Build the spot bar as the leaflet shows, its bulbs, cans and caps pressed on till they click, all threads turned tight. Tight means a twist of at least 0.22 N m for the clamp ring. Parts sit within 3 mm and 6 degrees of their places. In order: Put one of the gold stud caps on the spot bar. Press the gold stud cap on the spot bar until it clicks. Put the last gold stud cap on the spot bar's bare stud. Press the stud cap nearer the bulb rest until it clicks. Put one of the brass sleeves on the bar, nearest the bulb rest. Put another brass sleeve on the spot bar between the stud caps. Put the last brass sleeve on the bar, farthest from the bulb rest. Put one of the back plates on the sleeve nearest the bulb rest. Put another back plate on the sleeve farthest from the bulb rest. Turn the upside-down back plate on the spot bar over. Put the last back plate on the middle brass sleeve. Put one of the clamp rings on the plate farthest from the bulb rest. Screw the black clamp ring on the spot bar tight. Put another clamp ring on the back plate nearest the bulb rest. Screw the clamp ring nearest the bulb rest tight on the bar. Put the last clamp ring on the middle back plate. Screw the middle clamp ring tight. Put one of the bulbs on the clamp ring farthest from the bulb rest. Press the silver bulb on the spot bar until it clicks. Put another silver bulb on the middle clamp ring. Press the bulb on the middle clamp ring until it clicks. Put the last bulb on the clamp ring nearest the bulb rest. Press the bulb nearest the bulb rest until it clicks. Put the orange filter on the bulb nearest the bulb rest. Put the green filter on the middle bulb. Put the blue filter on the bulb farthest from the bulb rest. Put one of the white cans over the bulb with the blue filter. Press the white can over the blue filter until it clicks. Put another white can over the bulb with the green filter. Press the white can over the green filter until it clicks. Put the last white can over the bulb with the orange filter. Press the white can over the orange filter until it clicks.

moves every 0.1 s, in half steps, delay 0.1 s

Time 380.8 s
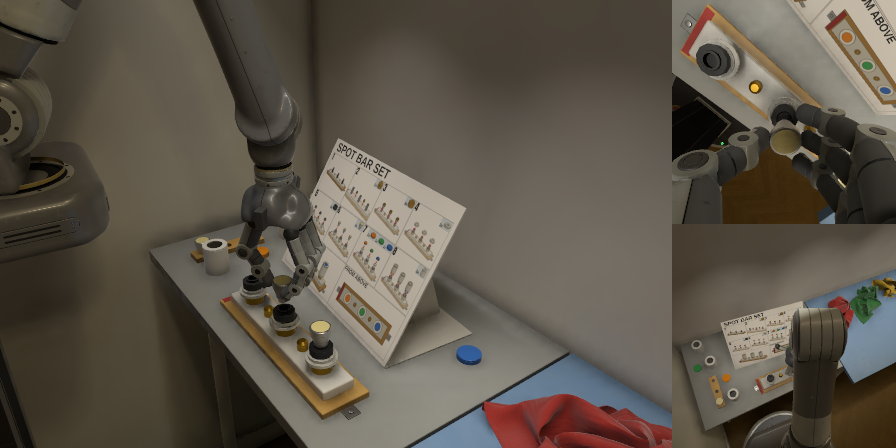C526 R472631460501600499595499469030t500474675i530521677m500527679r470521677e431471462

R501510502
R500512500
R499510498
R500506500
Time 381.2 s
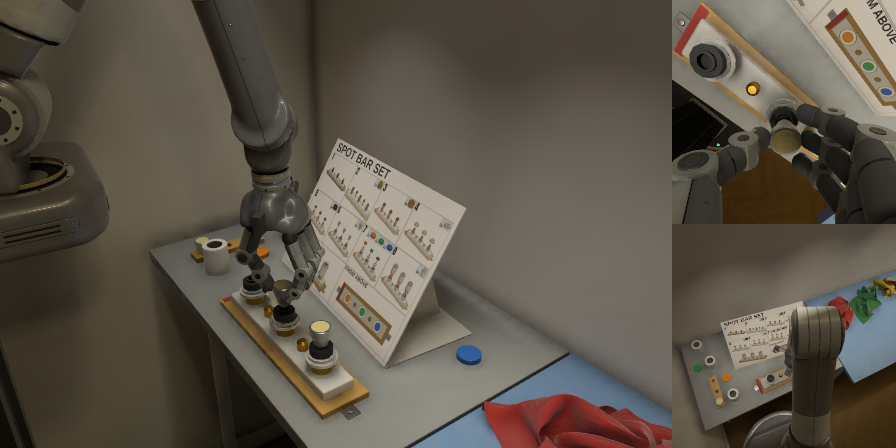C526 R472634460503600499595497469030t500474675i530521677m500527679r470521677e433473463

R500504500
R500504500
R500504500
R500504500
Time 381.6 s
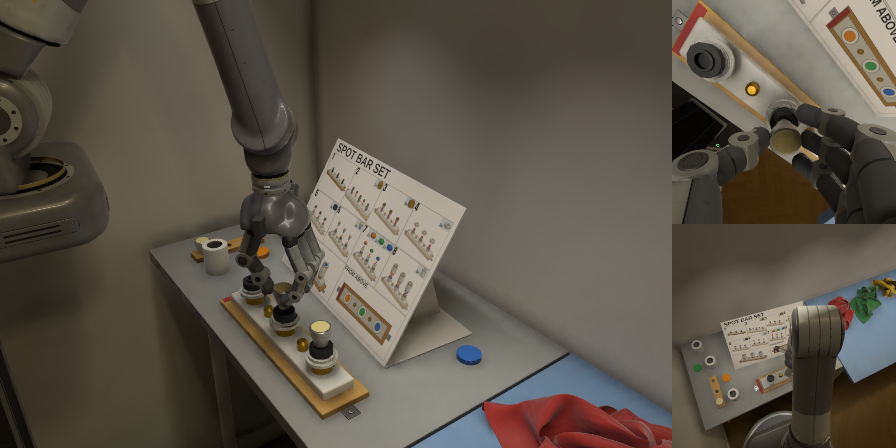C526 R472635460503600499595497469030t500474675i530521677m500527679r470521677e434473463

R500506500
R500510500
R500510500
hold
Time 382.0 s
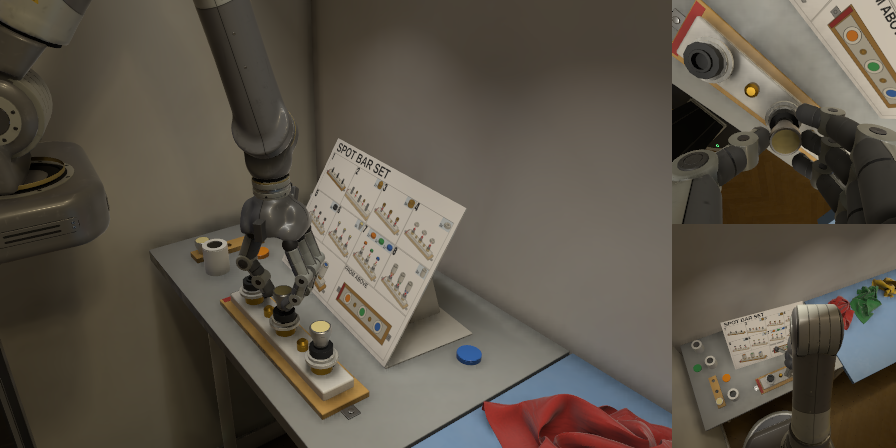C526 R472636460503600499595497469030t500474675i530521677m500527679r470521677e435474463

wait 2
Rt500504499r500499500
Rt500502500m500497499
Rt500499500m500501500r500501500
Rt500498500i500502500m500502500r500503500
Rt500497500i500504500m500503500r500504500
Rt500496500i500505500m500504500r500505500
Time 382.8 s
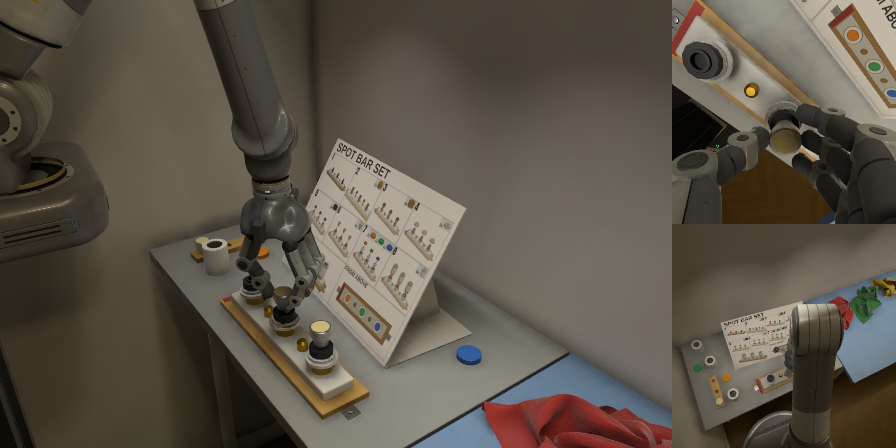C526 R472637460503600499595497469033t500473676i530521677m500528679r470521677e436475463

Rt500494500i500508501m500505500r500508501
Ri500507501m500502500r500507501
Ri500506501r500506501
Rm500499499r500503500
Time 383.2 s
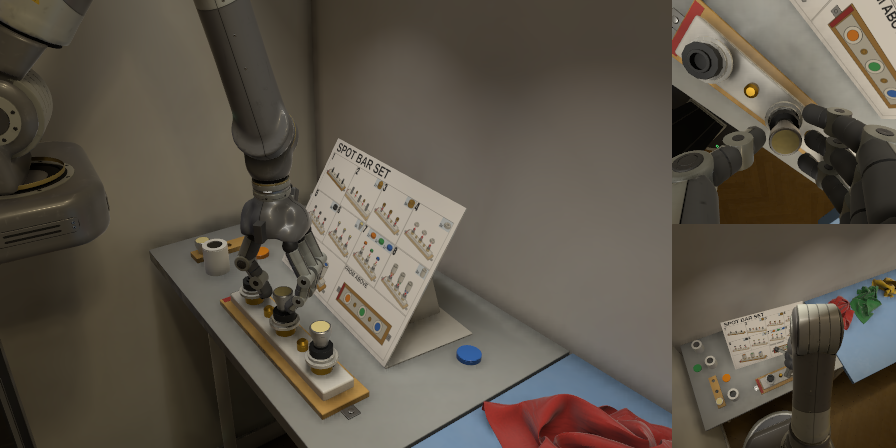C526 R472637460503600499595497469042t500467676i530528678m500533679r470529678e436475463

hold
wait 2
R500498500
hold
hold
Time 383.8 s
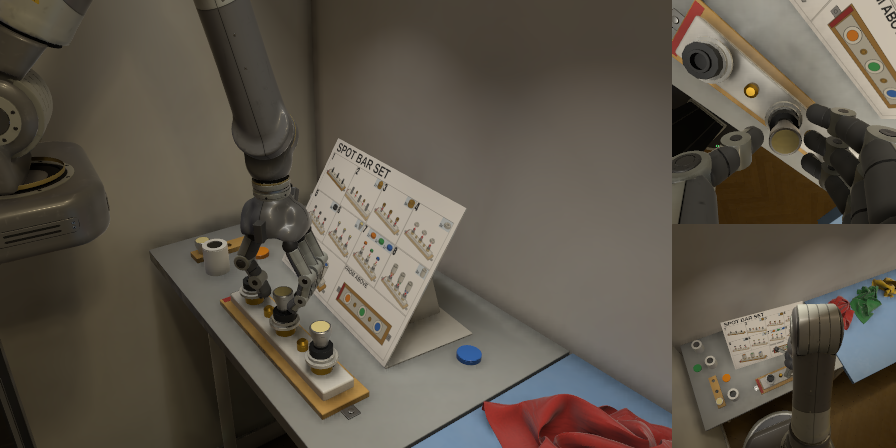C526 R472636460503600499595497469042t500466676i530531678m500532678r470532678e436475463

hold
R500494500
R502484499501500502500
R502478499501500504500
R501474498501500504500t500503500i500497500m500498500r500498500
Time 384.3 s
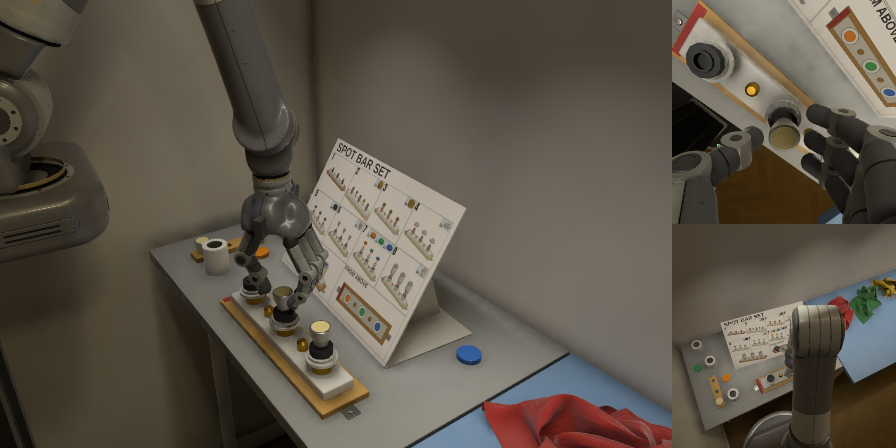C526 R472634460502600499595498469043t500466676i530531678m500532678r470532678e434474463

R502478499t500511500i500489500m500490500r500489500
R502486499501500502500t500512500i500488500m500489500r500488500
R502492499501500502500t500512500i500488500m500488500r500488500
Rt500511500m500488500r500489500
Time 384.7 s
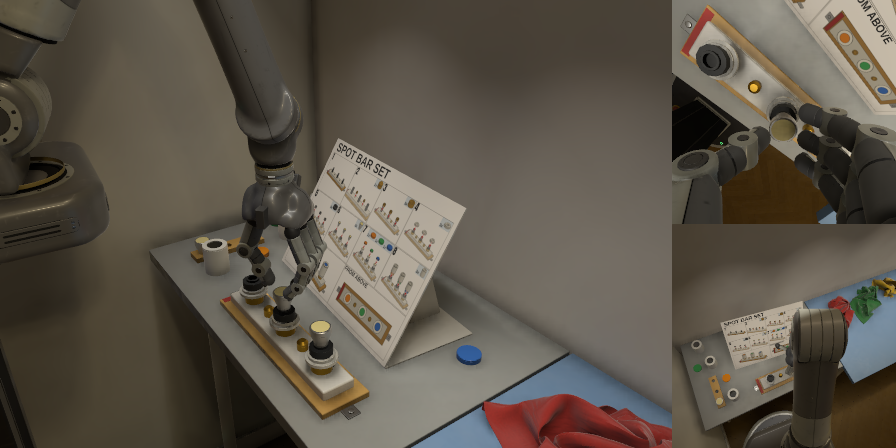C526 R472630460500600500595500469025t500475676i530522678m500523678r470522678e431471462

Rt500505500i500494500m500495500r500495500
R500502500t500505500i500495500m500495500r500495500
Rt500504498i500497499m500498499r500498499
R500502500t500502500i500498500m500498500r500498500
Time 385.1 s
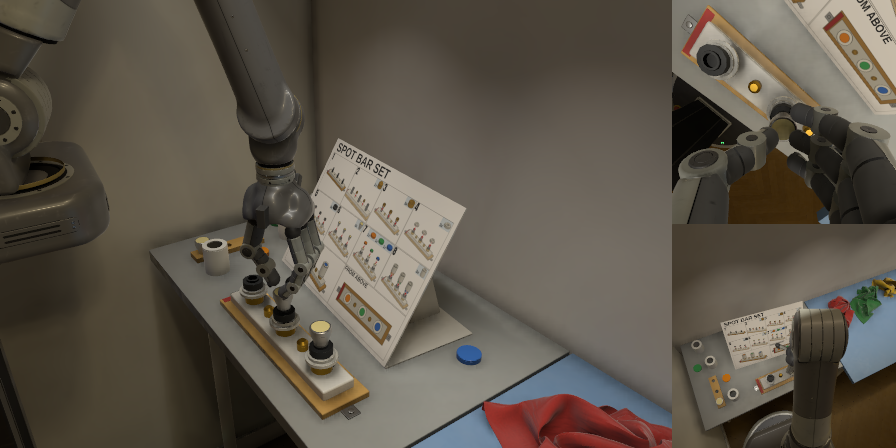C526 R472630460500600500595500469009t500483676i530514678m500515678r470514678e431471462

Rt500505498i500497499m500497499r500497499
R500502500t500512496i500493498m500494498r500494498
R500502500t500501500i500499500m500499500r500499500
R500502500t500497502i500502501m500501501r500502501
R500506500
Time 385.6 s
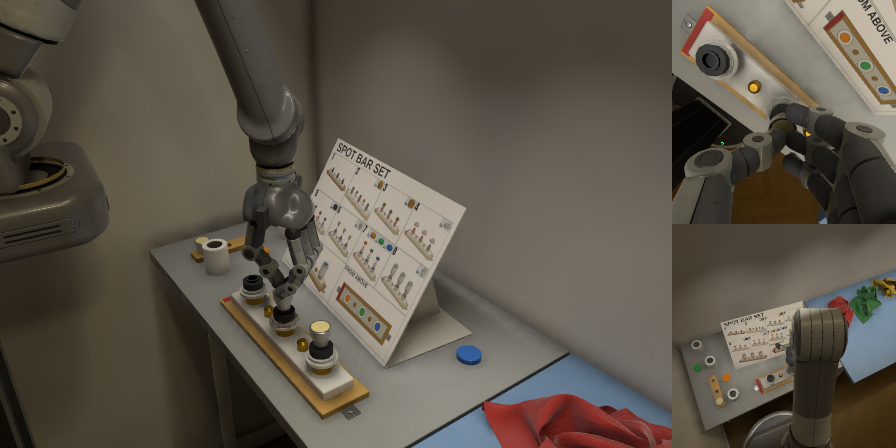C526 R473630460500600500595500469000t500490673i530509677m500511677r470510677e431471462

R500510500
R500510500
R500510500
R500514500
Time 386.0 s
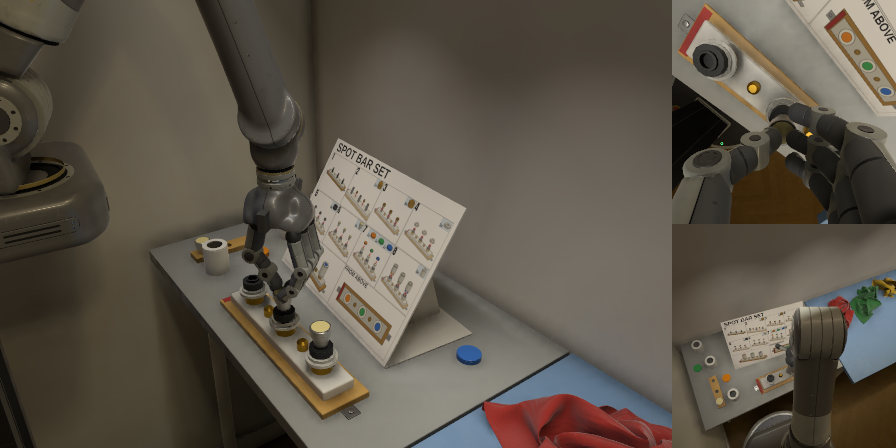C526 R473632460500600500595500469004t500486676i530513678m500512678r470513678e433472462

R500518500
R500520500t500498501
R500522500m500502501
hold
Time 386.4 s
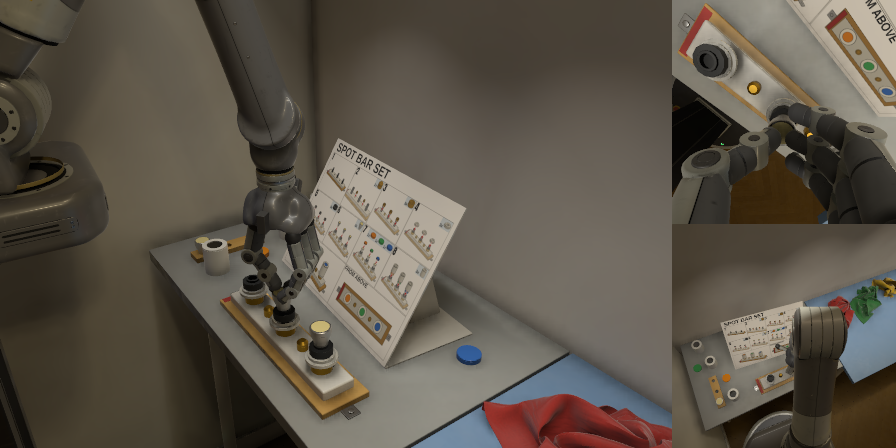C526 R472632460500600500595500469003t500485675i530513678m500512677r470513678e433473462

Rm500502502
hold
Rt500497502m500502502
Rt500493502i500504500m500506502r500503500
R500512500t500483502i500512500m500517502r500512500
R500500500t500471502i500520500m500528502r500520500
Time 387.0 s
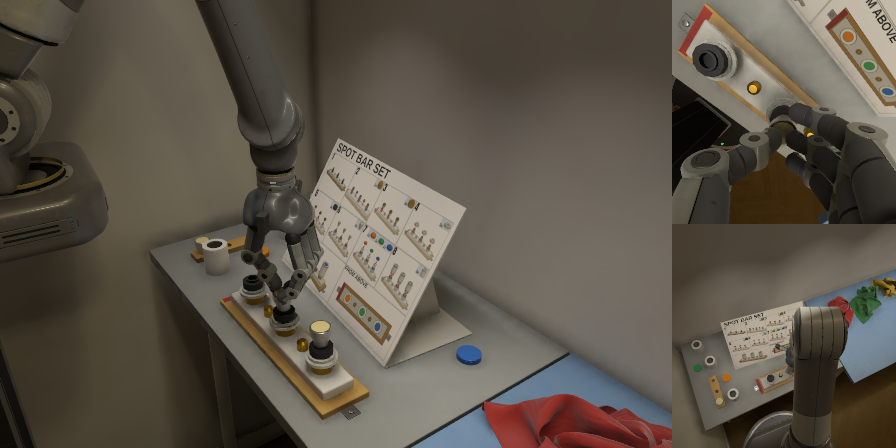C526 R472633460500600500595500469003t500485674i530515678m500512677r470514678e434473462

R500482500t500467502i500518500m500530502r500518500
R498462501t500484500m500518500
R494466508500496500500t500498499m500502499
R489484518500492500500t500505499m500495499
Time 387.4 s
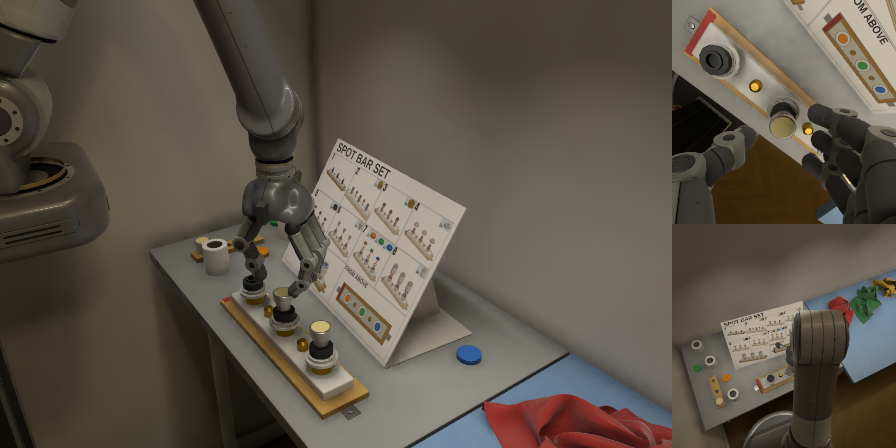C526 R472627460500600500595500469059t500458676i530534678m500540679r470533678e429470462

R477496536500482500500
R464498554500474500500t500503500
R452498572500466500500
R442500588500462500500
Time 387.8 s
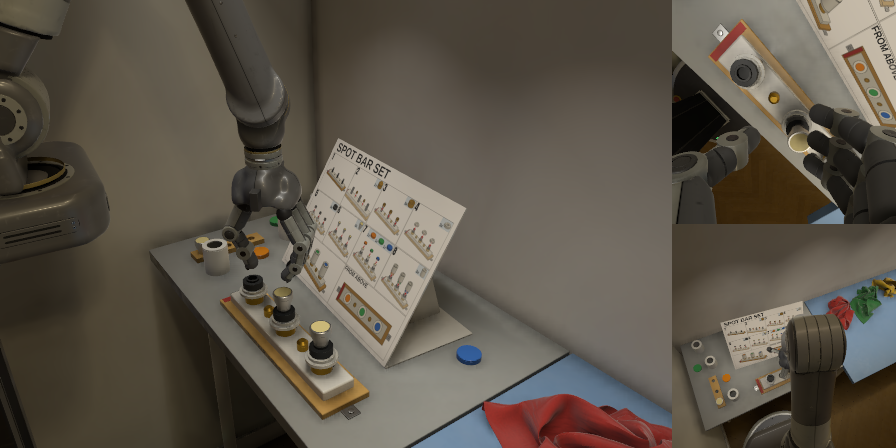C526 R466626469500600500599500485050t500463676i530534678m500535678r470534678e424468464

R438502595500460500500
R438500595500460500500
R437500593501460502500
R437500593501460502500
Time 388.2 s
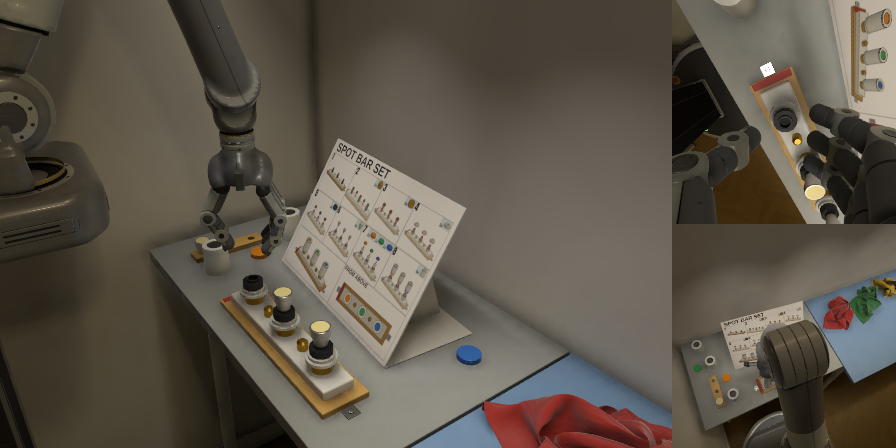C526 R453626491501600499599499516049t500463676i530534678m500535678r470534678e417467473

R438500595501462502500
R438502595502462501500
R437512593502460499500
R439524593500460500500
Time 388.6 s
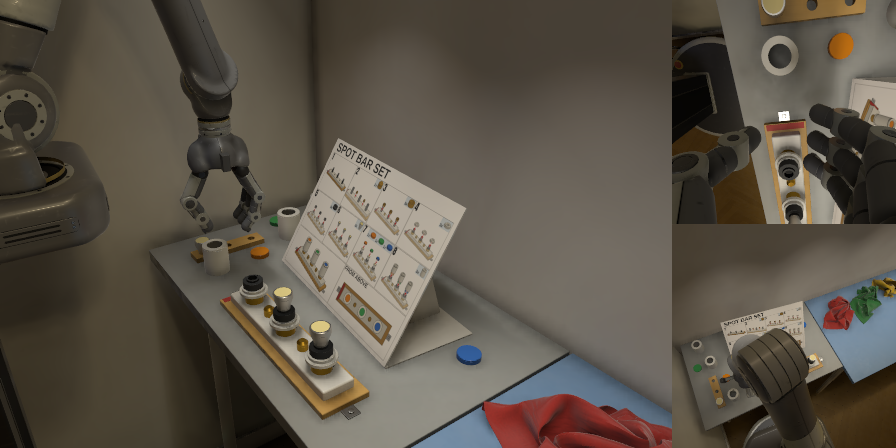C526 R439627512500600500589500545049t500463676i530534678m500535678r470534678e411467481

R437542593501460502500
R439556593502460501500
R447558582502464501500
R455554569502468499500
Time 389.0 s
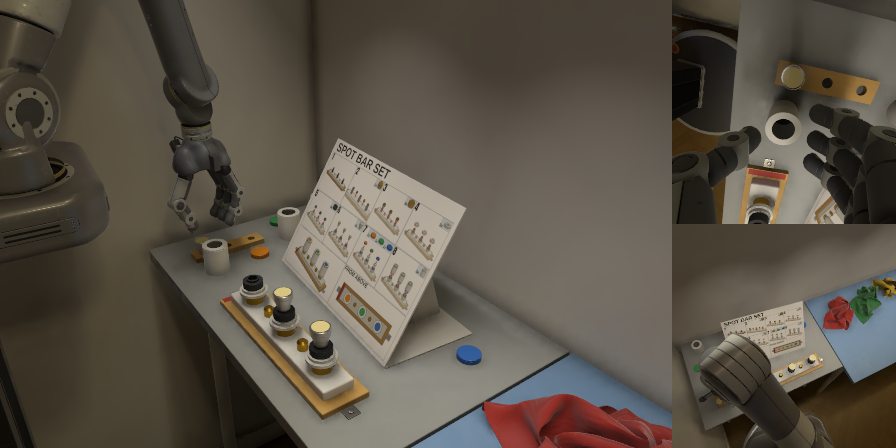C526 R425637532500600499571500570049t500463676i530534678m500535678r470534678e409474497

R468540549502476499500
R481524528502486501500
R493510512502494501500
hold
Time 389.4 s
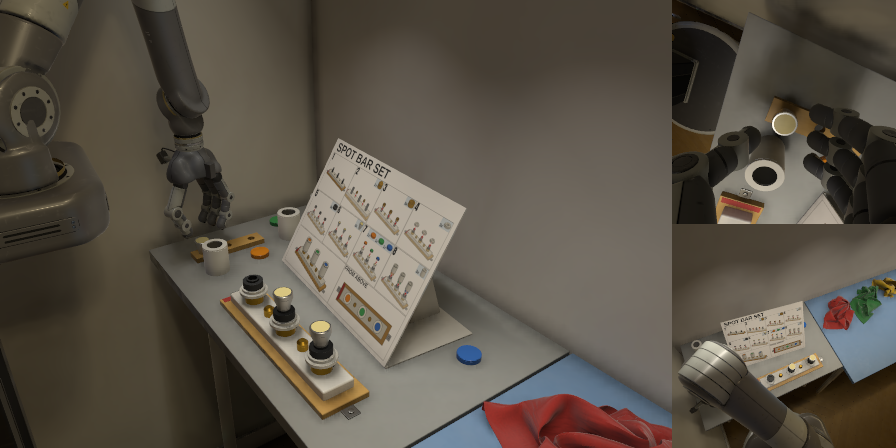C526 R419645542500600500559500580049t500463676i530534678m500535678r470534678e407483509

hold
R500508500500500500500
R500518500
R502534499
